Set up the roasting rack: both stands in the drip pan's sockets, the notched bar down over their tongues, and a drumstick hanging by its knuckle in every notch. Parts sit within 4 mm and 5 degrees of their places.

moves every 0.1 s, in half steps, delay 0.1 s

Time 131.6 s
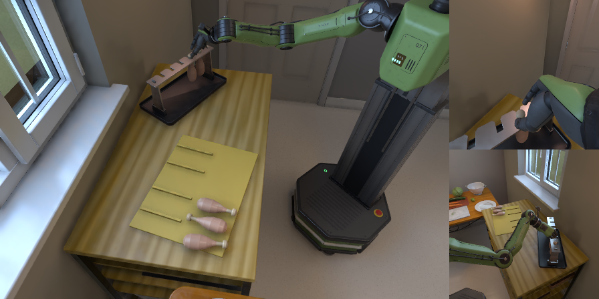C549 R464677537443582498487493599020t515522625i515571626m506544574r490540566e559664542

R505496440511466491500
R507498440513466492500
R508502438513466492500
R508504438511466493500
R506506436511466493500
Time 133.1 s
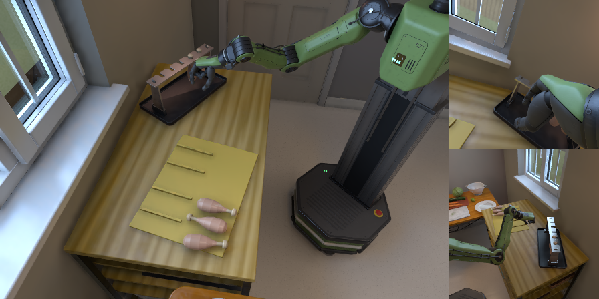C549 R473684486469595490411475539020t515522625i515571626m506544574r490540566e562679523

R512516437515468496500
R509514443513472496500
R508512455508480497500
R506508470504486499500
R504504484
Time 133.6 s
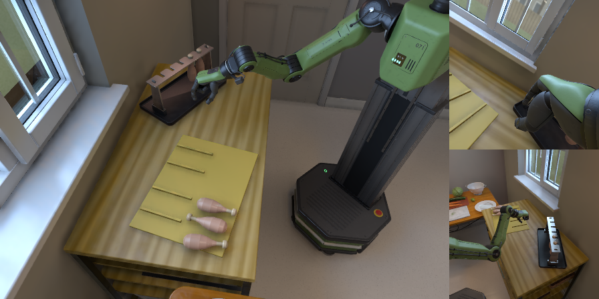C549 R476688471475597494404476511020t515522625i515571626m506544574r490540566e564682512

R501502494500498500500
hold
hold
hold
B500500505
B500500519
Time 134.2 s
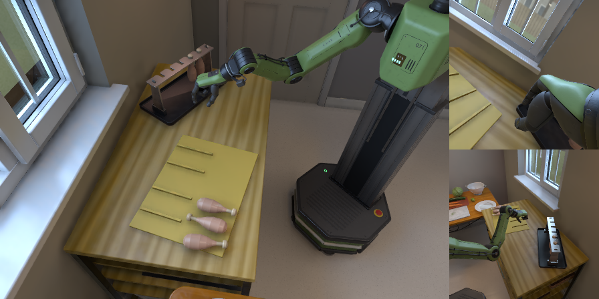C549 R477689469476597494403476507020t515522625i515571626m506544574r490540566e564683511

R500500498 B500500533
R500500496 B500500537
B500500527
B502500511
R501498506 B512500499
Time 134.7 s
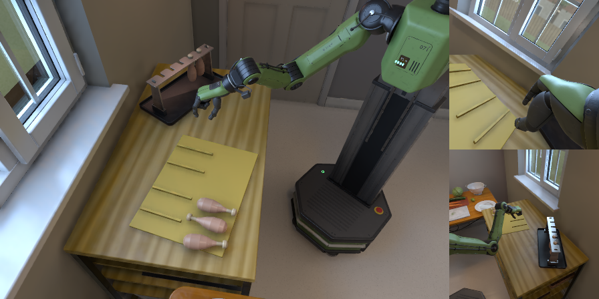C549 R479689450476597492403476498020t515522625i515571626m506544574r490540566e562683501

R500500502 B527500493
B541499490
B551499488
B556499490
B554499491
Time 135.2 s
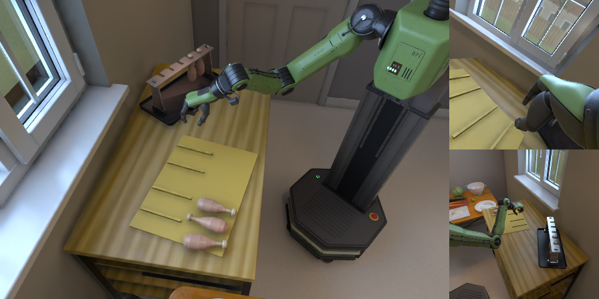C549 R467689441476597492403476499020t515522625i515571626m506544574r490540566e550683491

B548499492
B537499494
B523499497
hold
hold
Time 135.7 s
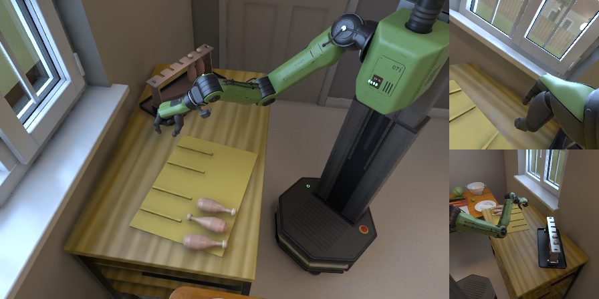C549 R448689430476597493403476502020t515522625i515571626m506544574r490540566e534683478

R509498493502494500500 B500500500
R507506475506486499500
R506516454510478497500
R511520445514472498500
R517516442514470498500
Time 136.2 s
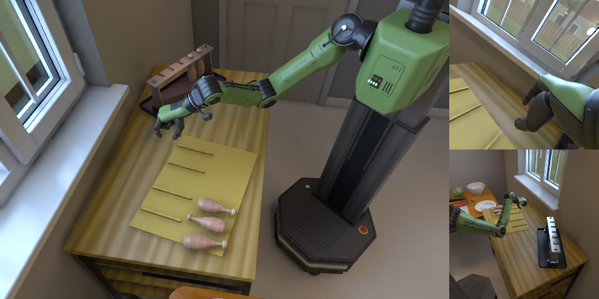C549 R450690426478597495403477492020t515522625i515571626m506544574r490540566e534684474

R520516440514470498500
R518518438514468500500
R516520437514468500500
R518520440514470498500
R520518440514470498500
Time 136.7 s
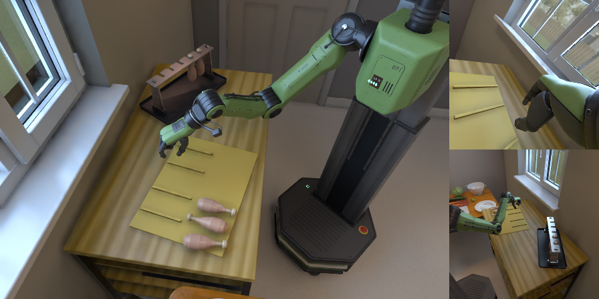C549 R455696410479598503410482461020t515522625i515571626m506544574r490540566e537685461

R520518440514468500500
R522520440514468500500
R522520440514470500500
R520518440514470500500
R521520442516468498500
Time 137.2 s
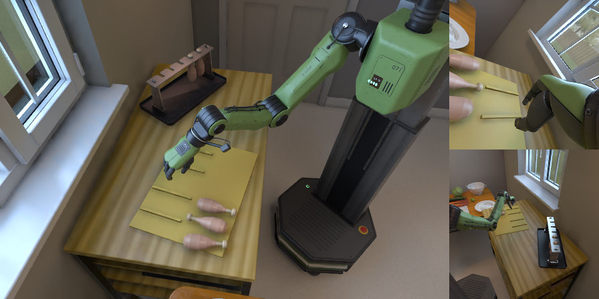C549 R460701394477597511425490434020t515522625i515571626m506544574r490540566e540683449

R523518442516468500500
R523518444514470500500
R523518446514470500500
R523520448514470500500
R522520452514470500500
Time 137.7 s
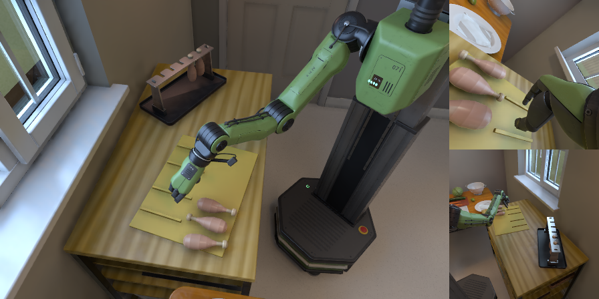C549 R466706379474595518448502415020t515522625i515571626m506544574r490540566e542678438

R519516460514472502500
R514514469512478501500
R510510481508484501500
R505508491506490501500
R503504494
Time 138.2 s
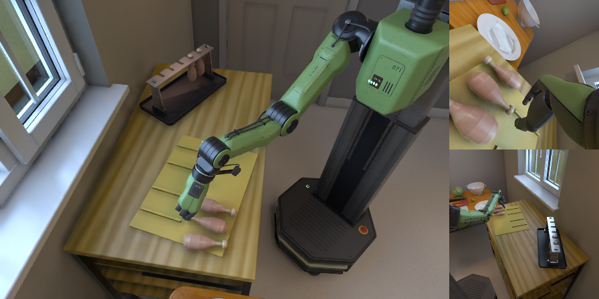C549 R470710370468592522468512406020t515522625i515571626m506544574r490540566e543674431

hold
hold
hold
R502510500
R500524498
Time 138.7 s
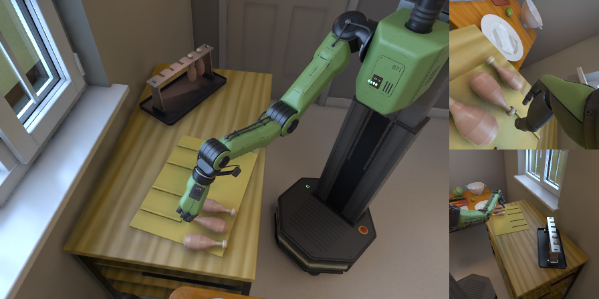C549 R470711369467592523471513405020t515522625i515571626m506544574r490540566e543673430

R500534498
R498536498
R500532498
R500522500
R502514500
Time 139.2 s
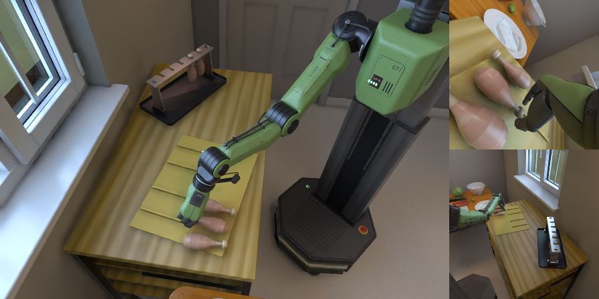C549 R470720369468592523471513405020t515522625i515571626m506544574r490540566e543674431

R500506500
hold
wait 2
Rt500506500i500495500
hold
Rt500506500i500494500
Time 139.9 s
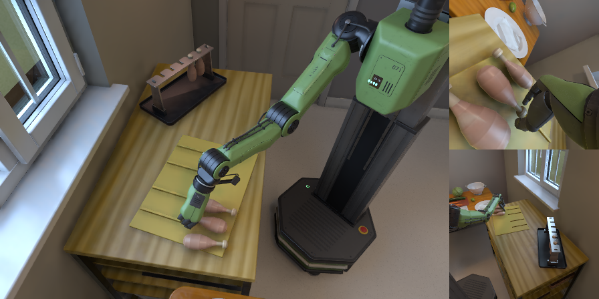C549 R470721369467592523471513405019t515523625i515571626m506544574r490540566e543674431

Rt499505500i500494500
Rt499505500i500494500
Rt500502499i500497499
Rt501506498i501494498m500500499r500500499
Rt501508497i501493497m500500497r500500497
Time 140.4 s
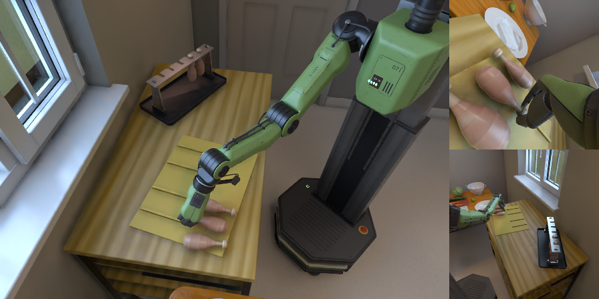C549 R470721369467592523471513405011t515529625i515565626m506544574r490540566e543674431

Rt501509498i501492498
Rm500500497r500500497
Rm500500497r500500497
Rm500500497
Rm500500497r500500497
R502494498500500498500
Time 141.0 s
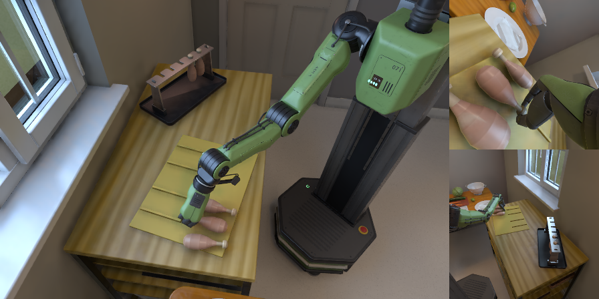C549 R470721369467592523471513405010t515530624i515564625m507544569r490540561e543674431

R502484496m500500497r500501498
R505468491498500498500
R512452485499500496500
R518444484499502494500m500500499r500501499
R522444483499502494500
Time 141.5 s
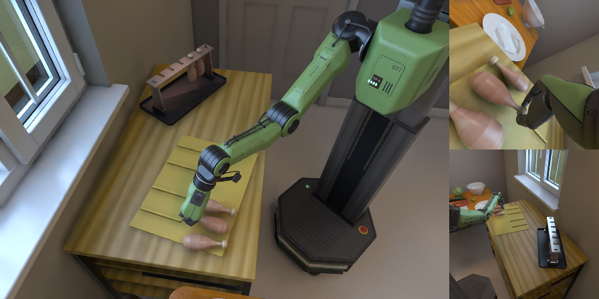C549 R472715367470593523471514405010t515530624i515564625m507544565r490541558e543672429

R529448481497502494500
R535450478497502492500
R537458478497500492500
R535466480499500492500
R530476486499502492500
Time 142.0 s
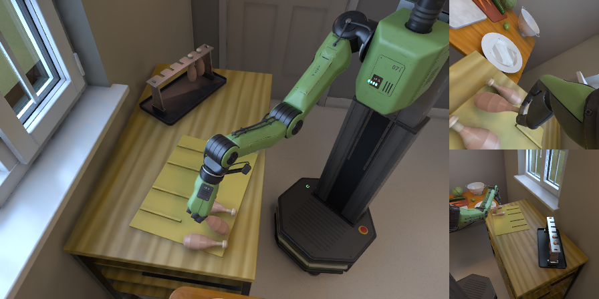C549 R480701362476595520471513405009t515530624i515564625m507544565r490542558e545670425

R521484491499502494500
R513494496
hold
hold
hold
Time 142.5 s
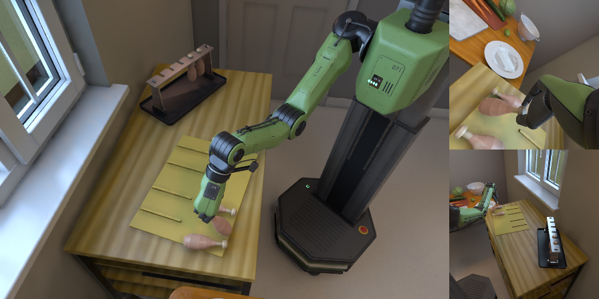C549 R485697360480596520471514405009t515530624i515564625m507544565r490542558e547669423

R504490499498498504500t501512496i502487496
R508478497495494507500t502519494i503481494
R514464498493492511500t502520493i504480493m500501499r499501499
R512454503492490515500m500501498
R489456523493490523500i503480493
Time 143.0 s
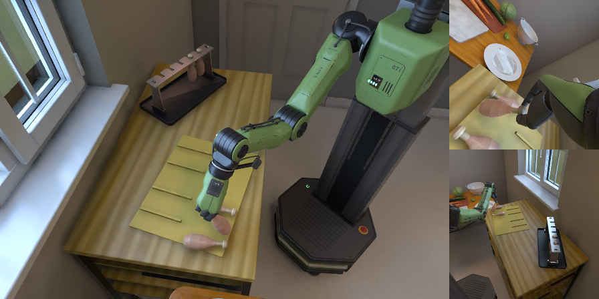C549 R486693359475596516474509404008t516531624i515563625m507544565r490542557e549672424

R467460542496492530500r500500499
R450464562498498530500
R442466575501504526500
R441470581503508523500
R443470584506512519500
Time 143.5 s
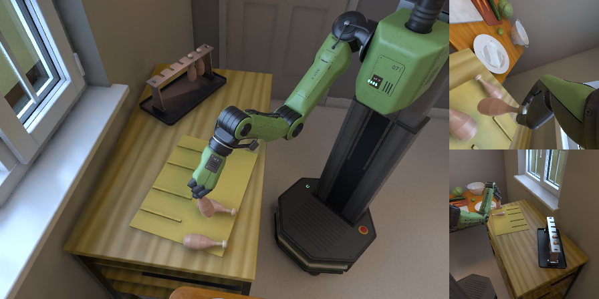C549 R476682372451587511477499403008t516531624i515563625m507545563r489543556e547678432

R445474586506514515500
R447472588504518513500
R450472591505520509500
R454472591505520507500
R456470591505522507500
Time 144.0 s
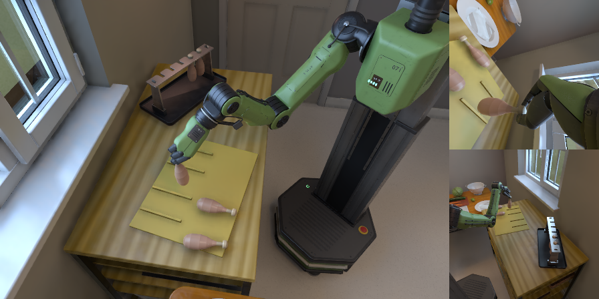C549 R461674395442578523463500407008t516531624i515563625m507545563r490543556e538679446

R458470594503522506500
R462470596503524506500
R464470596503524504500
R468468597504526502500
R470468597504526502500
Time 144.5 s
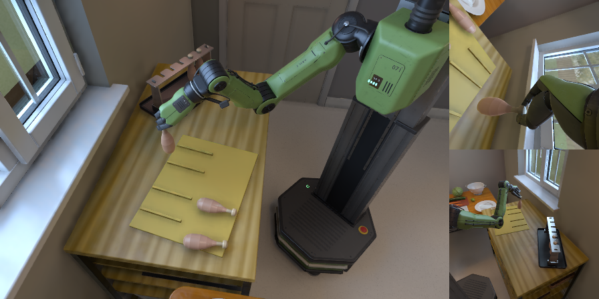C549 R450666421445574538444500417008t516531624i515563625m507545563r490543556e529675460

R473468599504526502500
R475470600502528502500
R477470600502528502500
R479470600504526502500
R481470600504528502500
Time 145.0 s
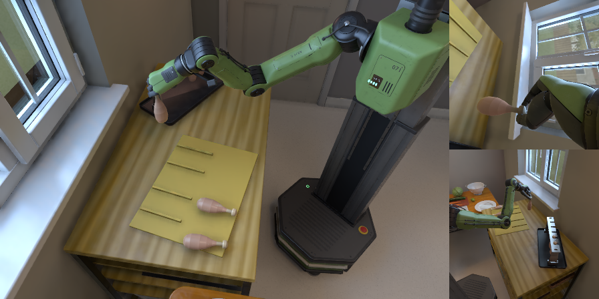C549 R442657449455572552425500434008t516531624i515563625m507545563r490543556e522668475

R483472601502528502500
R485472601502528502500
R485474603504528502500
R487478603503528504500
R487480603503528504500
